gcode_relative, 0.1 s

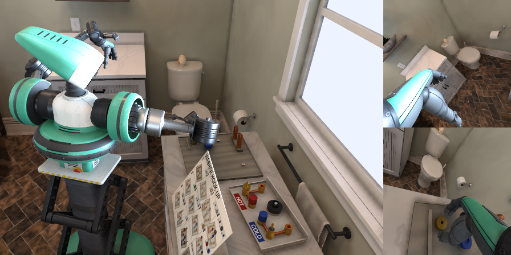R 487 -383 847, -1 -1 -100, 99 -12 0, 48, tips 15 15 124, 24 78 125, 6 78 125, -10 40 66, -22 39 60. L 490 83 1237, 0 0 -100, -100 0 0, 96, tips 15 12 123, 21 -106 124, 4 -106 125, -13 -107 122, -28 -104 102. Base. Camera -918 -646 1884, 81 16 -56, 22 -97 4

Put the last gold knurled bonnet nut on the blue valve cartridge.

T1 G91 G1 X0.1 Y-0.2 Z-5.6 A0.0 B0.0 C0.0 S40.6
T1 M100 (thumb) 0.5 3.2 -0.5
T1 M100 (index) 0.0 -1.2 -0.5
T1 M100 (middle) 0.0 -1.2 -0.5
T1 M100 (little) -0.2 0.5 -1.6
